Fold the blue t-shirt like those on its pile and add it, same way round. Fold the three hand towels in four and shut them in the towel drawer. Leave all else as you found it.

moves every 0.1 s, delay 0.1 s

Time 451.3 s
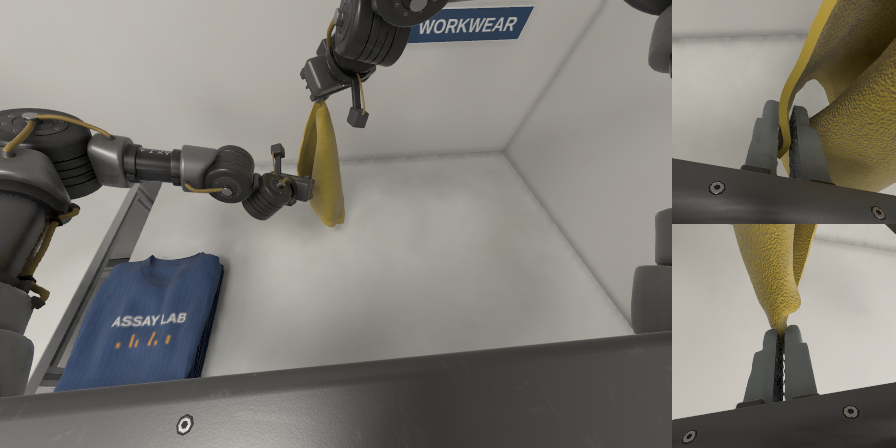C555 R493566375465571562416505446004e577504324 L480624374523556580596500472010e401557319 E495555

L500500500500500500495
L500500500500500500495
hold
hold
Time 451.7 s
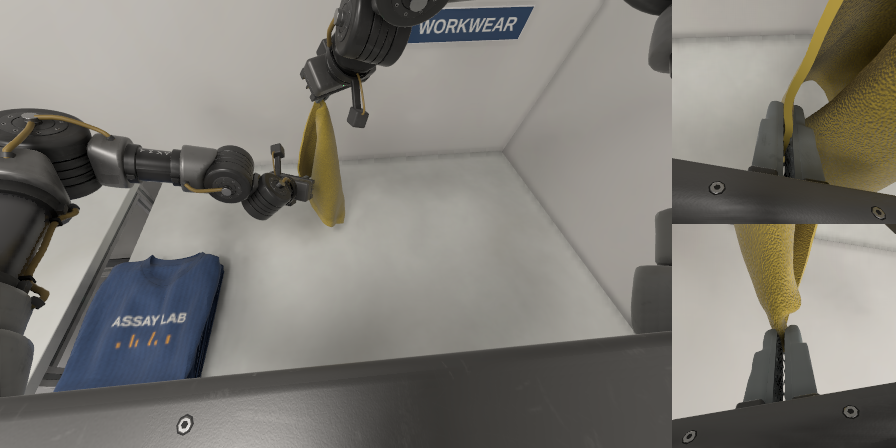C555 R493566375465571562416505446004e576504324 L479624374523556580596500472004e401558319 E495555

hold
hold
hold
hold
hold
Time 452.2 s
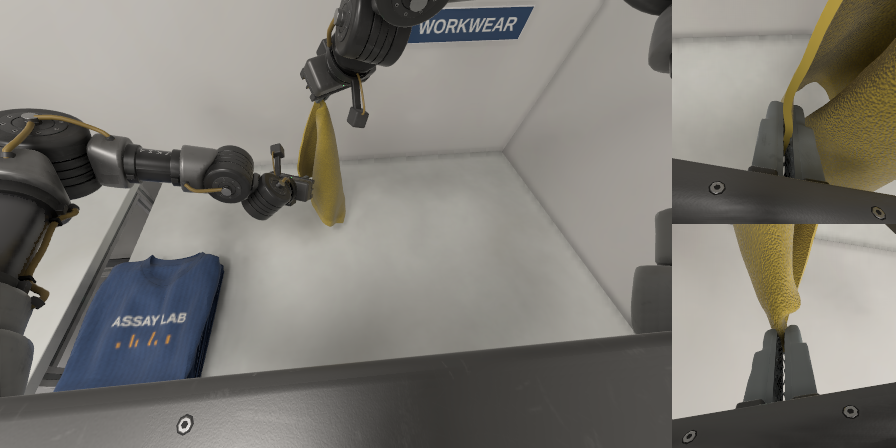C555 R493566375465571562416505446004e577504324 L479624374523556580596500472004e401558319 E495555

hold
hold
hold
hold
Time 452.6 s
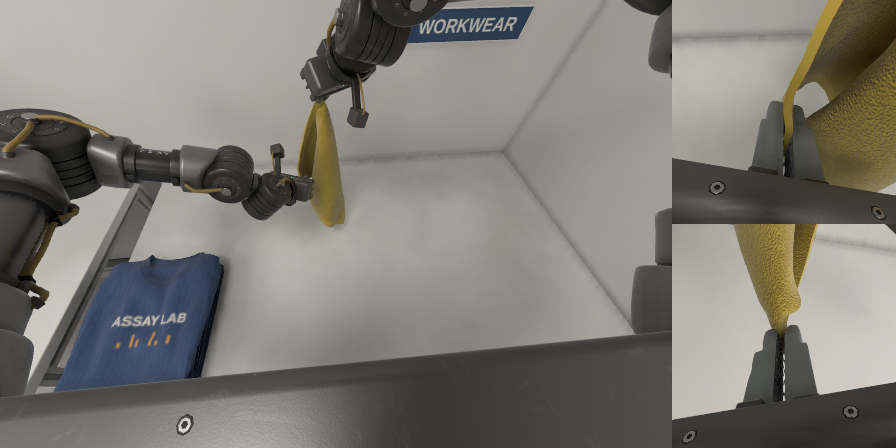C555 R493566375465571562416505446004e576504324 L479624374523556580596500472004e401558319 E495555

hold
hold
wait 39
R501500499500499500500 L500498499499502500500
R501500499500497500500 L499497498499503500500
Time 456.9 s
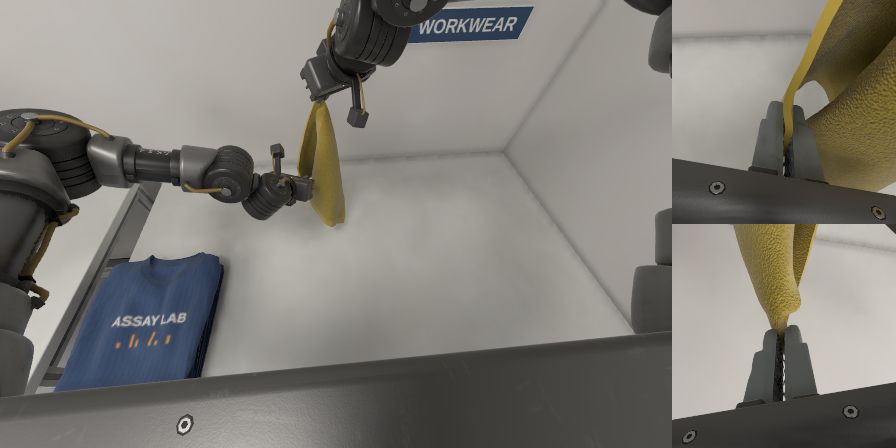C555 R493566375465571562416505446004e577504324 L479624374523556580596500472004e401557318 E495555

R502500499500496500500e509500499 L498495498498504500500
R503499499500496500500e510500498 L498495498498505501500
R504499499500496500500e511500498 L497494498498505501500
R505499498500495500500 L497495497499505501500
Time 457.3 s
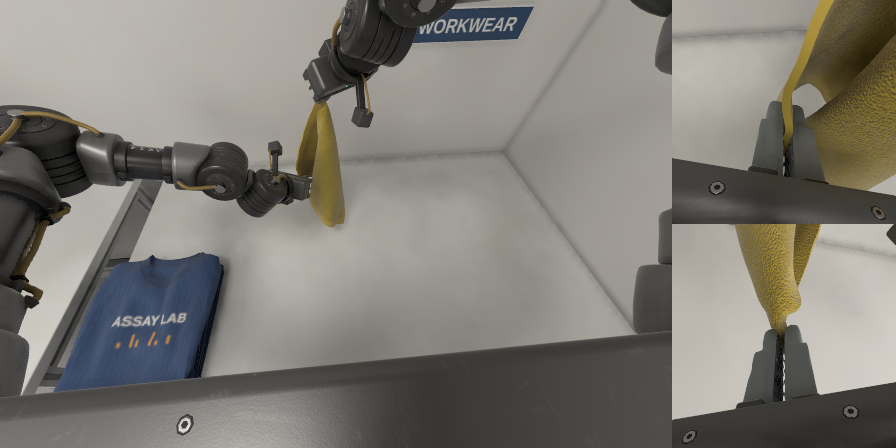C555 R494566374462571560419505442004e580504323 L479622374527558577594500467004e398555317 E495555

R506500498501493499500 L497494497498506502500e492488498
R506500498501491498500 L497494497497508504500e494484498
R508501498502490498500 L496492497496509505500
R509501497502489498500 L495493496496509505500
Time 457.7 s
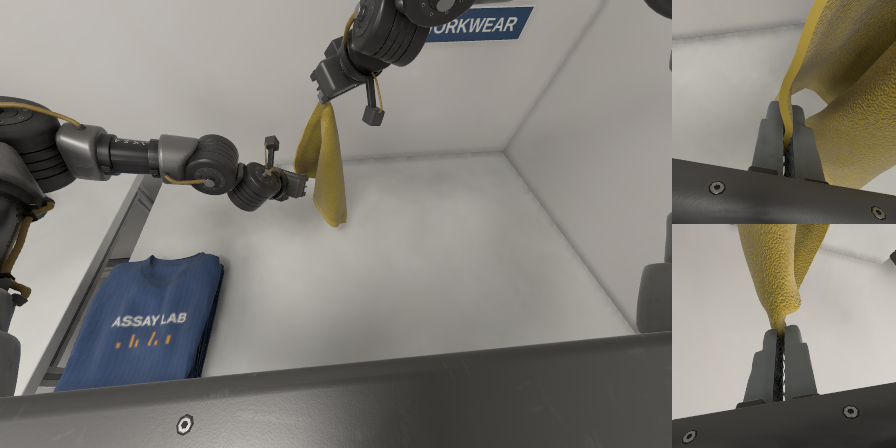C555 R496566374458571557424507435004e586505323 L478620373532561573591502459004e395550316 E495555

R511502497502489498500 L495491496496509505500
R512501497501489498500 L495490496497509505500
R513502496501489498500 L495489496497509505500
R514502496502489498500 L495488496497509505500
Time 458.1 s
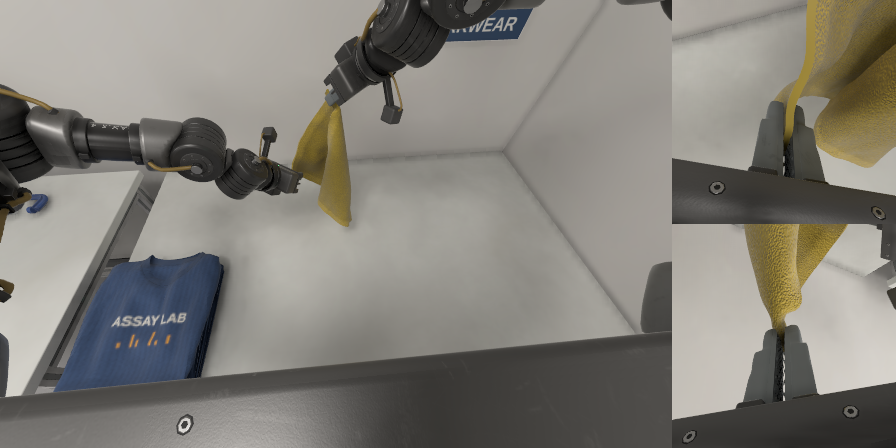C555 R500567373452571552434510425004e594508322 L476617371536566566585506448004e392544315 E495555

R514502496502489497500 L495488496496510506500
R514502496502489497500 L496487496496509506500
R515503496501489498500 L496488495496509505500
R515504496501489498500 L496487495497509505500
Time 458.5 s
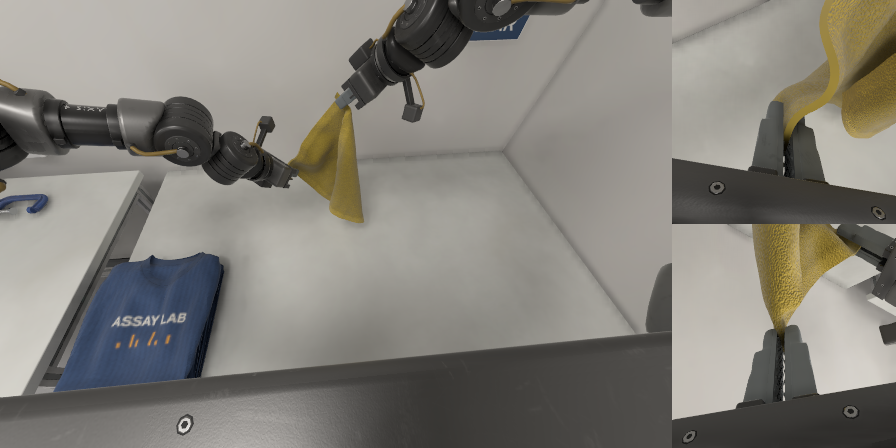C555 R505568371448571547446514417004e602511321 L474612370538572558578509438004e391538313 E495555

R515503496501489498500 L497488495497509505500e499481496
R514503496502489497500 L498487496497509506500
R514503497502490498500e515503493 L498487495497509507500
R513503497503491498500 L498487495497509509500
